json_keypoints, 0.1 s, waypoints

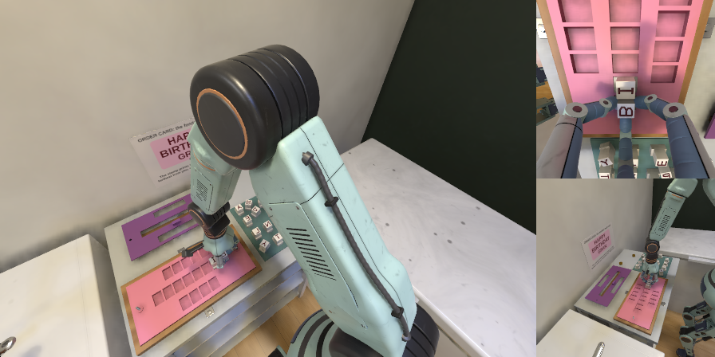R 369 109 864, 1 2 -100, 87 -50 0, 24, tips 0 -21 147, 19 11 146, -15 9 145. Base. Camera 37 165 1544, 56 -39 -73, -57 -82 0
{"arm": {"points": [368.3, 107.6, 983.9, 349.9, 120.4, 864.0, 388.0, 98.6, 863.9], "thumb": [0.0, -20.6, 146.7], "index": [18.9, 11.1, 146.4], "middle": [-15.0, 8.8, 144.6]}, "base": [0.0, 0.0, 0.000]}

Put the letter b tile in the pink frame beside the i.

{"arm": {"points": [368.1, 107.6, 984.6, 346.2, 122.3, 864.7, 391.1, 96.7, 864.5], "thumb": [0.0, -25.0, 146.7], "index": [21.0, 11.4, 146.1], "middle": [-19.8, 11.1, 145.4]}, "base": [-0.1, 0.3, 0.000]}
